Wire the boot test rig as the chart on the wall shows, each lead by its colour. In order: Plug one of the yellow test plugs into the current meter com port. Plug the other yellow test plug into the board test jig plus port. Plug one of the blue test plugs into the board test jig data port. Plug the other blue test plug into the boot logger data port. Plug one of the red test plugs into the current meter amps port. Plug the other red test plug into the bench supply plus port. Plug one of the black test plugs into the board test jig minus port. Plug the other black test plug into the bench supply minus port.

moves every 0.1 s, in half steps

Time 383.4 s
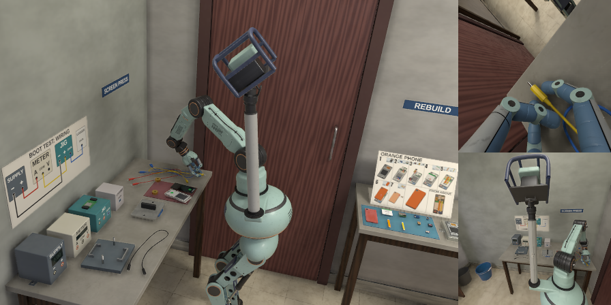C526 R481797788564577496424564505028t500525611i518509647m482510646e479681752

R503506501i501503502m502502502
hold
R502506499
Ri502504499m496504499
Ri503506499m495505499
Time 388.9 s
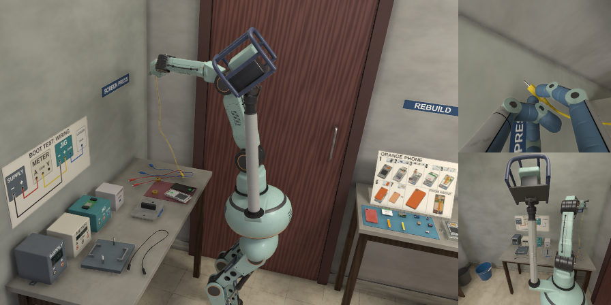C526 R412651801466537587514593465015t500525606i510504643m490503643e510634709

R532386493518468509500
R561400487515470507500
R584420481509474506500
R596442478505480504500
R593464480503486501500
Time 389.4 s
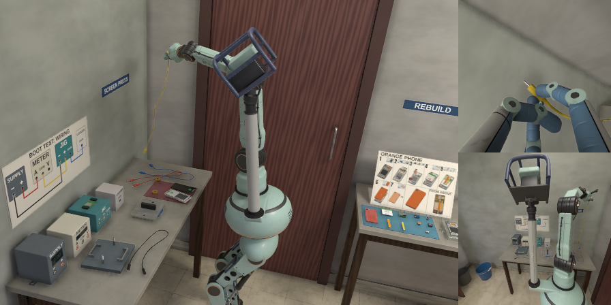C526 R432628796444526579515597478015t500525606i510504643m490503643e533628697

R566482486500492500500
R536492492500496500500
R515498497
hold
hold
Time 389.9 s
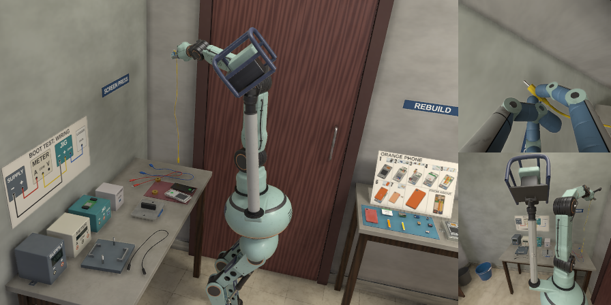C526 R439626794442526577515597479015t500525606i510504643m490503643e541627690

hold
hold
hold
hold
hold
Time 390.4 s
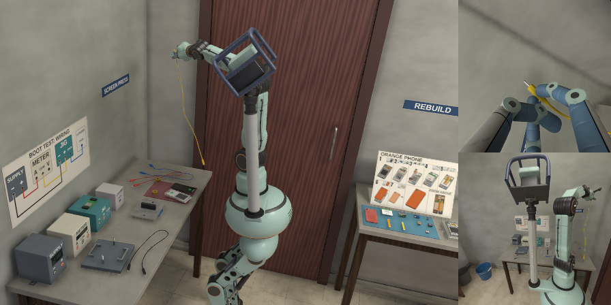C526 R439626794442526577515597479015t500525606i510504643m490503643e540627690

hold
hold
hold
hold
hold
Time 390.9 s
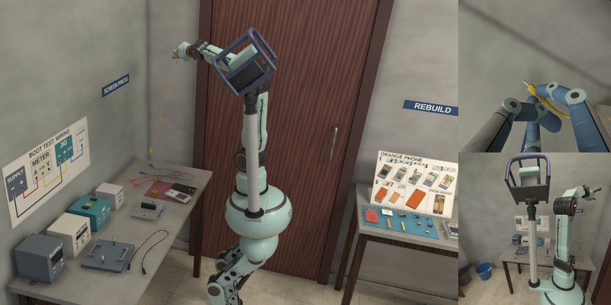C526 R439626795442526577515597479015t500525606i510504643m490503643e540627691

hold
hold
hold
hold
hold
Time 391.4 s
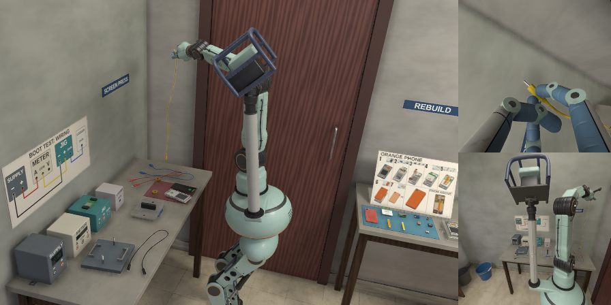C526 R439626795442526577515597479015t500525606i510504643m490503643e540627691

hold
hold
hold
hold
hold
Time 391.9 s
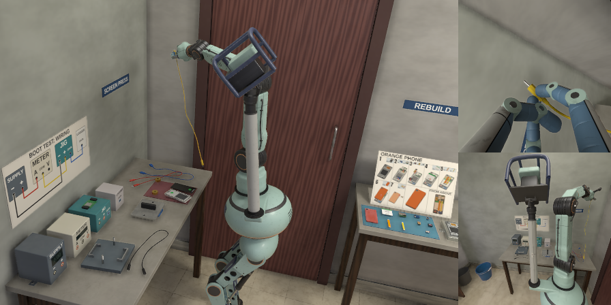C526 R439626794442526577515597479015t500525606i510504643m490503643e540627691

hold
hold
hold
hold
hold
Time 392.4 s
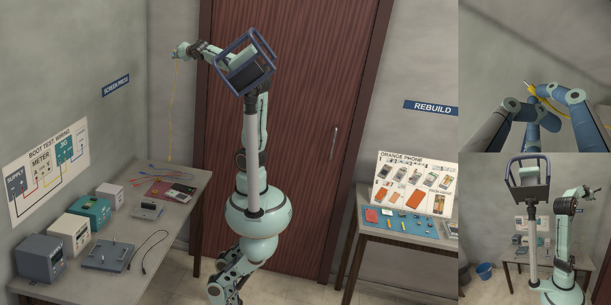C526 R439626795442526577515597479015t500525606i510504643m490503643e540627691

hold
hold
hold
hold
hold
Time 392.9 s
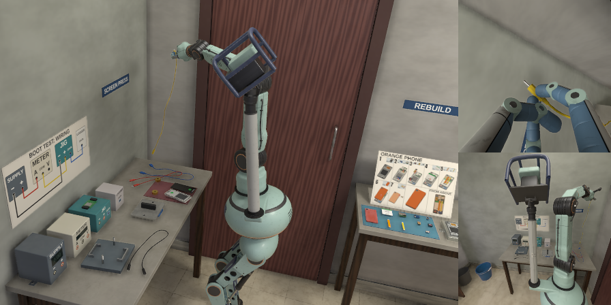C526 R439626795442526577515597479015t500525606i510504643m490503643e540627691

hold
hold
hold
hold
hold
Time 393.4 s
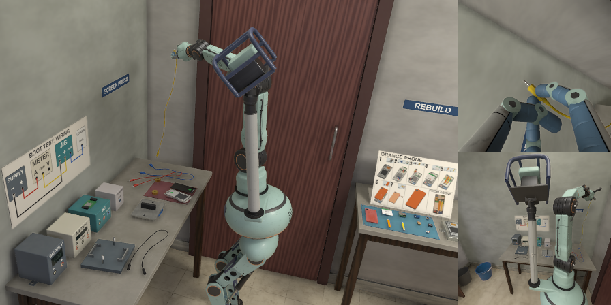C526 R439626795442526577515597479015t500525606i510504643m490503643e540627691

hold
hold
hold
hold
hold
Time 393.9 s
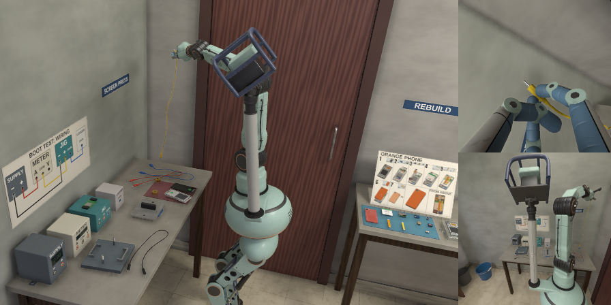C526 R439626795442526577515597479015t500525606i510504643m490503643e540627691

hold
hold
hold
hold
hold
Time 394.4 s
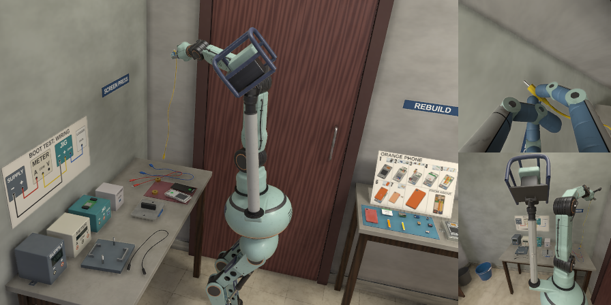C526 R439626795442526577515597479015t500525606i510504643m490503643e540627691

hold
hold
hold
hold
hold
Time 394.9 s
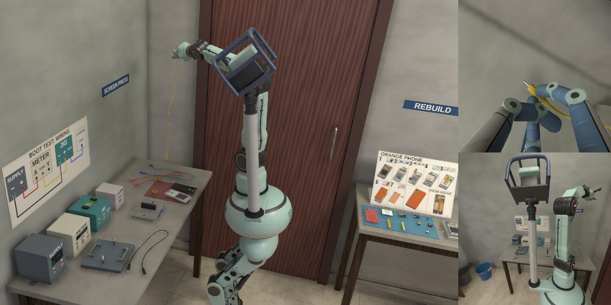C526 R439626795442526577515597479015t500525606i510504643m490503643e540627691

hold
hold
hold
hold
hold
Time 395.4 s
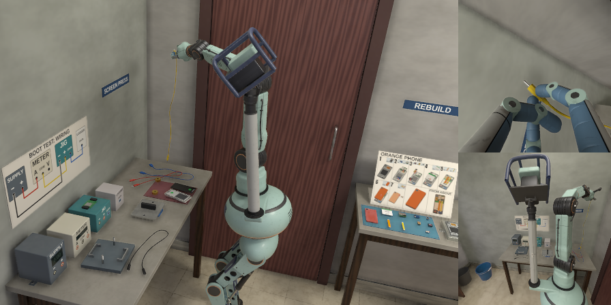C526 R439626795442526577515597479015t500525606i510504643m490503643e540627691

hold
hold
hold
hold
hold
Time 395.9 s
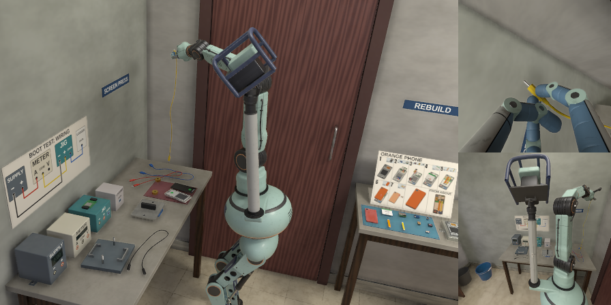C526 R439626795442526577515597479015t500525606i510504643m490503643e540627691

R495500482499496498500
R488500457495492496500
R484498434494488495500
R480498417494484495500
R474498399491482494500
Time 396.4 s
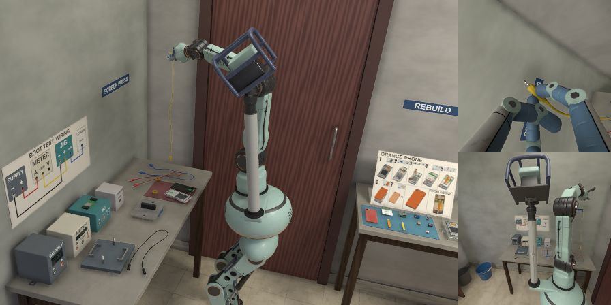C526 R436626781437531571520595477015t500525606i510504643m490503643e545628689

R470498385489480491500
R467500377490476490500
R465500378490476490500
R465500378490476490500
R466502380490476490500
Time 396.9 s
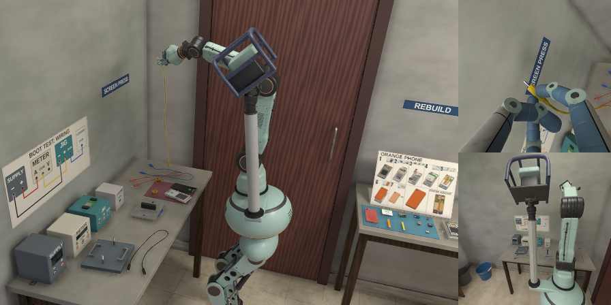C526 R427626748427542554534591475015t500525606i510504643m490503643e552628693

R466502380492476488500
R465502378492476488500
R464504377491476487500
R465506378494476487500
R464508380494476487500
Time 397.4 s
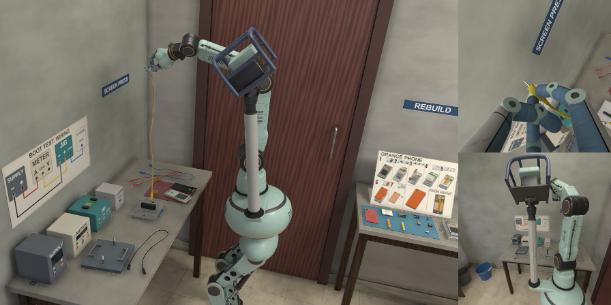C526 R417627710423554534550584479015t500525606i510504643m490503643e546627701

R464508380494478487500
R464510380494478487500
R464512380495476486500
R462516378497476488500
R464520380497476488500
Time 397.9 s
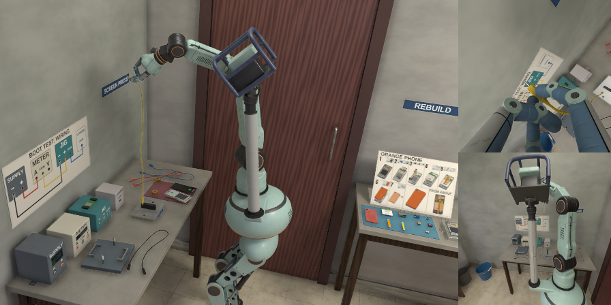C526 R408631677425565516564576487015t500525606i510504643m490503643e529628698

R466528383497478488500
R467538392498480489500
R474554416497484492500
R483572446498490494500
R494596470497494492500
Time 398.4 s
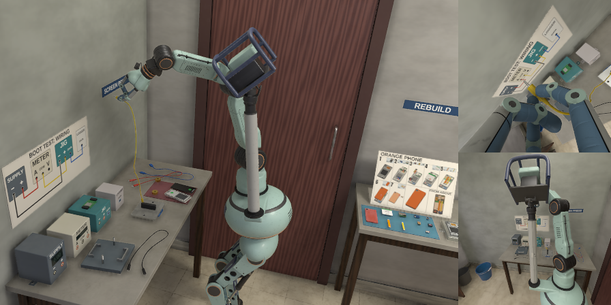C526 R401646653430571505571570496015t500525606i510504643m490503643e517631690

R499616484499498491500
R500624486499502488500
R500624478499502484500
R497622475498502479500
R498622472497502478500
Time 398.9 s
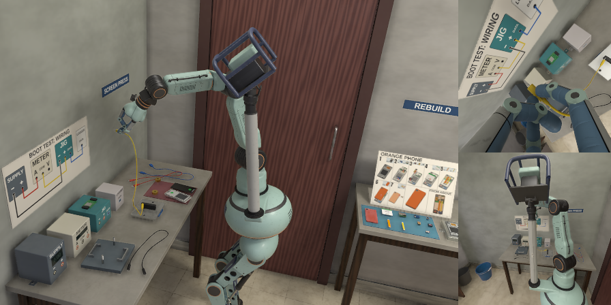C526 R402680648441581505580559494015t500525606i510504643m490503643e515632689

R497618471497502478500
R496620466498502479500
R494620463498504482500
R492618460497504485500
R488616455499504488500
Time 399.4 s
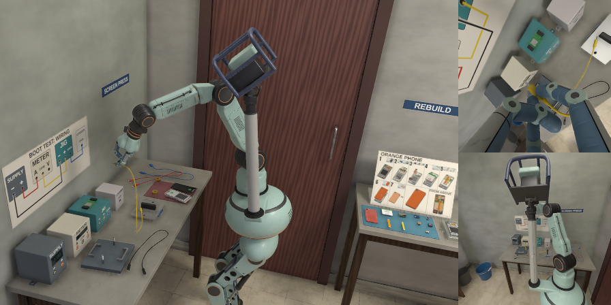C526 R400714638456590505589544490015t500525606i510504643m490503643e502638681

R487614449500504493500
R484610445499504498500
R483610444499504503500
R484610441500504507500
R487610441502506513500
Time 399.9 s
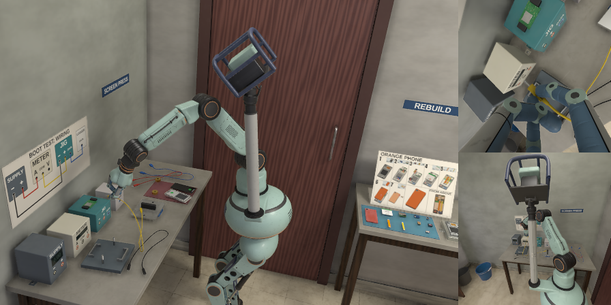C526 R396745622455589508588546486015t500525606i510504643m490503643e488651667

R488612440502506521500
R491612441503504525500
R489612445504502527500
R485612450505502528500
R475608464504502524500
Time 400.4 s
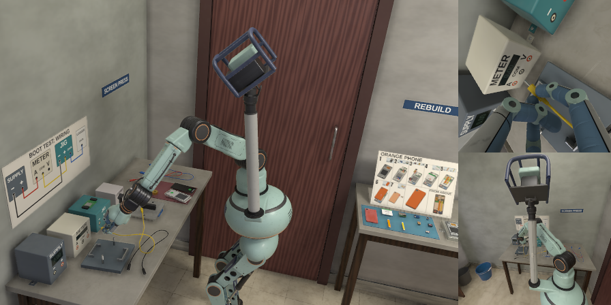C526 R392776608437576513575564486015t500525606i510504643m490503643e479671650

R467594477502502518500
R468566493
R475538503501500504500
R486516505
hold
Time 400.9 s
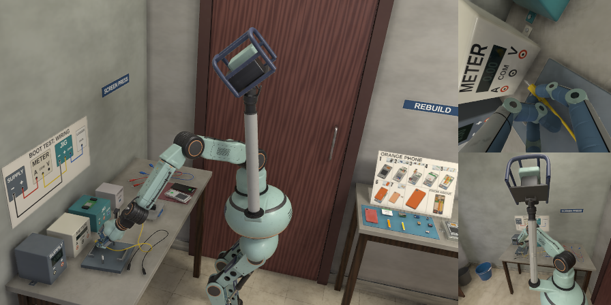C526 R386789606433572514571569486015t500525606i510504643m490502643e474686644

hold
hold
hold
hold
R497500499499500498500
R483500497499494491500
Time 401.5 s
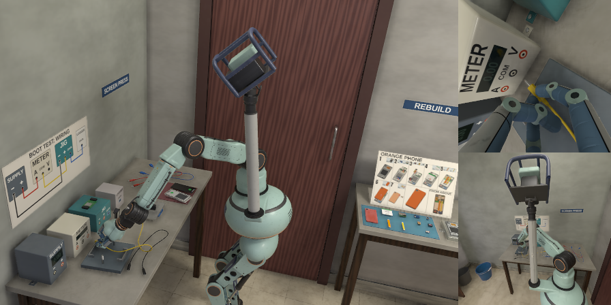C526 R386789606433573514571569485015t500525606i510504643m490502643e473686644

R471500496496490483500
R466500497495490482500
R466500497497490485500
R473502496499492491500
R481504501499496496500
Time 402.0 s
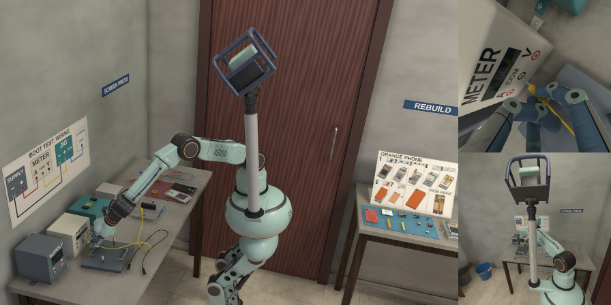C526 R378790605442581507581558490015t500525606i510504643m490502643e469690647

R485502503
R488502503
R492500503
hold
hold
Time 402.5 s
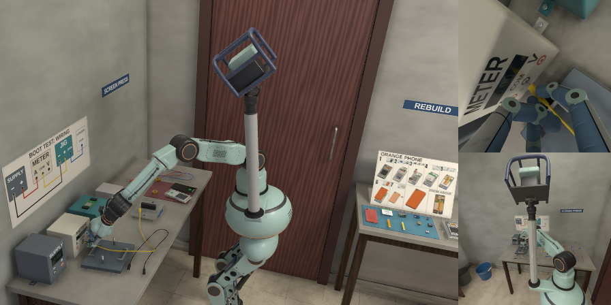C526 R375790605443582506581557491015t500525606i510504643m490502643e468692648

hold
R497498499
hold
R498498501
R497498502
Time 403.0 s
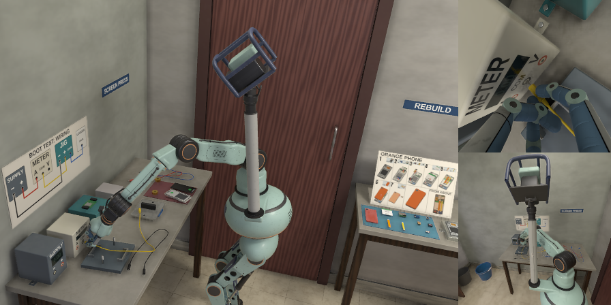C526 R375790605443582506581557491015t500525606i510505643m490503643e468692648

R494498502
R494500502
R496500501
hold
hold
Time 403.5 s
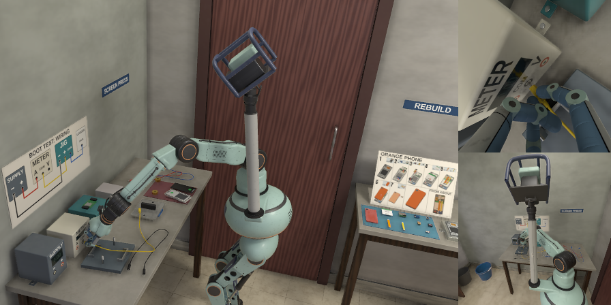C526 R374790606443582506581557491016t500525606i509506643m489503643e468693648

hold
R498500501
R497500502
R493500505499494503500
R489500505499492503500
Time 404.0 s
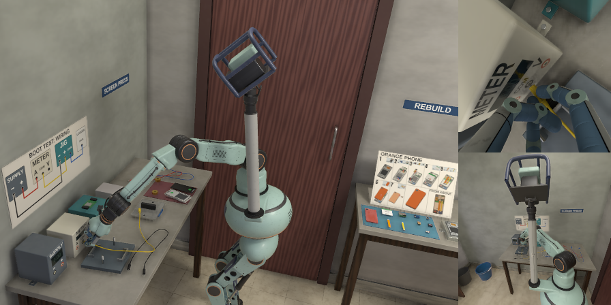C526 R374790606442581505581558492016t500525606i509506643m489503643e468692649

R488500503
R487500502
R487500502
R486500505501500502500
R486500505
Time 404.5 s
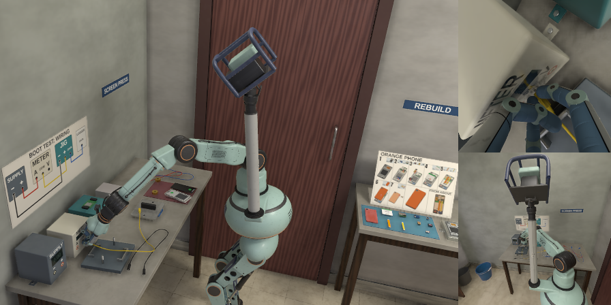C526 R371789607442581504581559494016t500526606i509507643m489503643e467694649

R488500503t500500503
Rt500498504
R496502501t500495502
R503504501t500493504i492494495
R507502500t500493504
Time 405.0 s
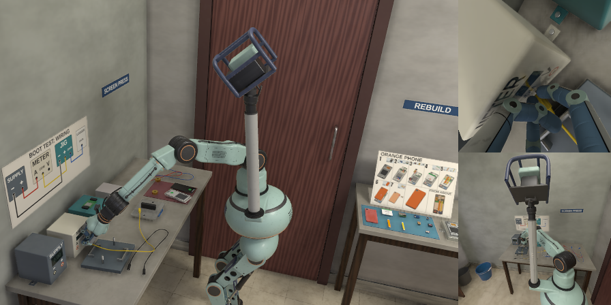C526 R370789607441580505580559494015t500524606i509506644m489502643e467694649

Rt500493504i492497496m509501496
hold
hold
Rt500506497
Rt500509494
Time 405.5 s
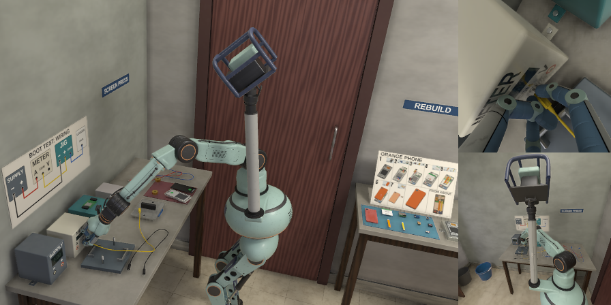C526 R371790607440580505580560494012t500521607i510505644m490502643e467693649

Rt500509496i506503499m494503499
Rt500504500m493502499
Rt500499505i507501499m493501499
Rt500497503i509504501m492504501
Rt500497501i505504503m495505503
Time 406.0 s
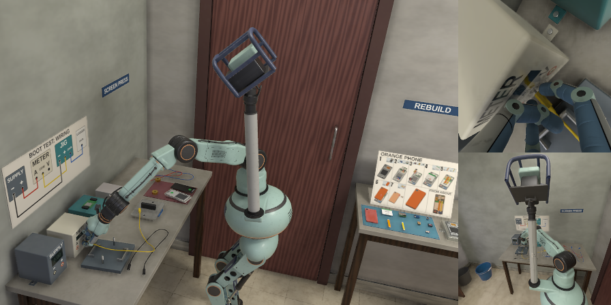C526 R371789607441581505581559494026t500527607i517507643m483505642e467693649

Ri502503503m499505503
Rt500499500
Ri499500502m502502502
Rt500499501i499500501
Rt500500501
Rt500500502
Rt500500502
Rt500500502
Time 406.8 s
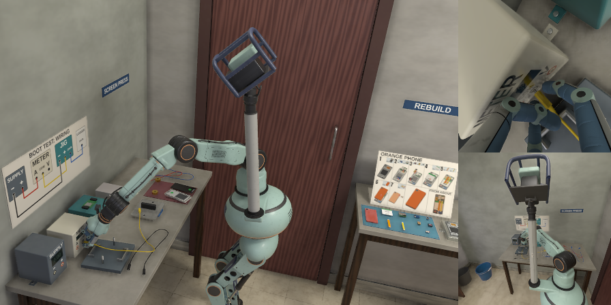C526 R371790607441581505581559494029t500525609i519510646m482511646e467693649

R503502498500502500500t500500503
R509502496499506503500
R518504495501510504500
R524504493502514506500
R524504493502514506500
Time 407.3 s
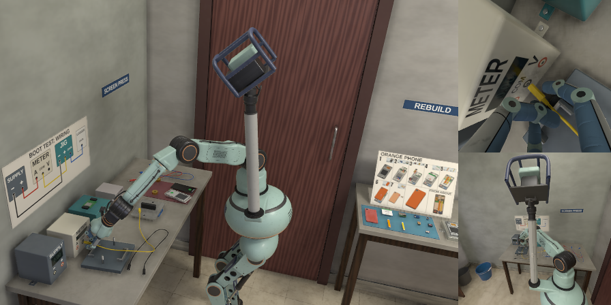C526 R375790606439579510577562487029t500525611i518510646m482511646e468693647

R522504493502512506500
R517504493501510504500
hold
Rm500502501
Rm500504502
Rm500506502
Ri494497501m500504501
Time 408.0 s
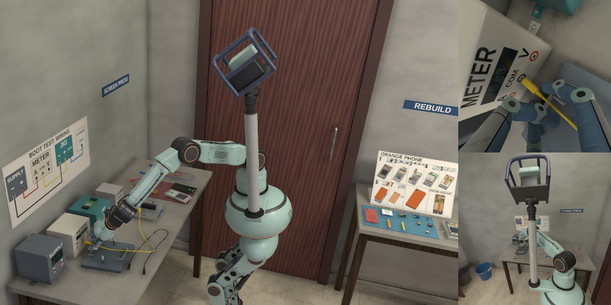C526 R378790605438577514575564483029t500525611i518510646m482509647e470693644

Ri492495499m509497499
Ri491495498m510497498
Ri489494496
Ri490494496m506499498
Ri490495495m505499498
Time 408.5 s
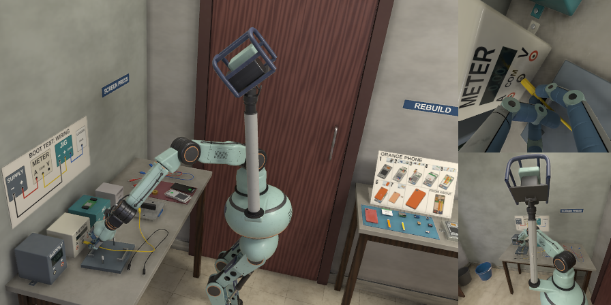C526 R378791605438577514575564483016t500526611i508505645m490506646e470693644

Ri489494494m506498498
Ri488494493m508498498
Rt500500498i487494492
Rt500500497i487495492
R498500501i486496491
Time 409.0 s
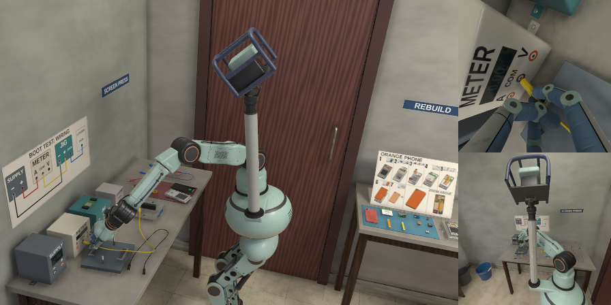C526 R378791605438577514575564483013t500526610i505502644m488506647e470693644

hold
hold
R497500499
R493500500
R488500503
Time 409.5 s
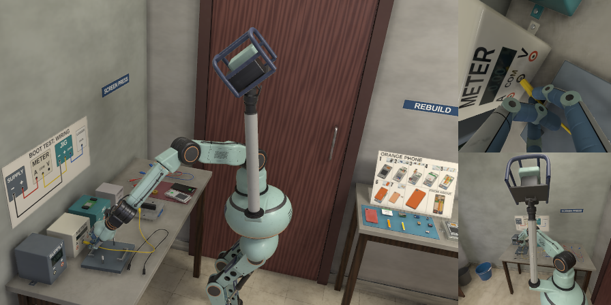C526 R378791605438577514575564483013t500525609i504502643m488506648e470693644

R485500503t500500501i496498498
R482500502t500500498i493495496
R481500504i492492496
R477502506i494489496
R476502507499500503500i495486495
